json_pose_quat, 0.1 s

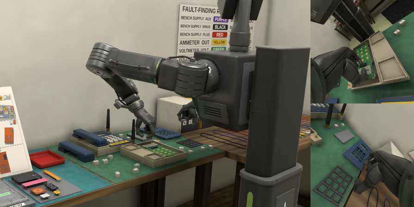R 413 -187 74, 0 0 -100, 100 5 0, 32, tips 13 9 94, 13 69 93, 6 37 62, -8 34 55, -18 33 50. L 402 70 60, 1 0 -100, 96 29 0, 5, tips 15 -27 90, 15 -52 92, 5 -37 63, -9 -34 56, -18 -33 51. Base. Camera -717 1119 526, 70 -68 -21, -69 -72 5
{"right": {"position": [0.413, -0.187, 0.074], "rotation": [0.002, 0.688, 0.726, 0.000], "gripper": 0.032, "thumb": [0.013, 0.009, 0.094], "index": [0.013, 0.069, 0.093], "middle": [0.006, 0.037, 0.062], "ring": [-0.008, 0.034, 0.055], "little": [-0.018, 0.033, 0.050]}, "left": {"position": [0.402, 0.070, 0.060], "rotation": [0.004, 0.594, 0.804, 0.000], "gripper": 0.005, "thumb": [0.015, -0.027, 0.090], "index": [0.015, -0.052, 0.092], "middle": [0.005, -0.037, 0.063], "ring": [-0.009, -0.034, 0.056], "little": [-0.018, -0.033, 0.051]}, "base": [0.000, 0.000, 0.000]}

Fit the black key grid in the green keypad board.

{"right": {"position": [0.378, -0.168, 0.034], "rotation": [0.000, 0.702, 0.712, 0.002], "gripper": 0.028, "thumb": [0.012, 0.008, 0.093], "index": [0.013, 0.069, 0.091], "middle": [0.006, 0.037, 0.063], "ring": [-0.008, 0.034, 0.056], "little": [-0.017, 0.033, 0.050]}, "left": {"position": [0.405, 0.100, 0.067], "rotation": [-0.001, 0.441, 0.897, 0.000], "index": [0.014, -0.052, 0.091], "middle": [0.005, -0.037, 0.062], "little": [-0.017, -0.033, 0.050]}}
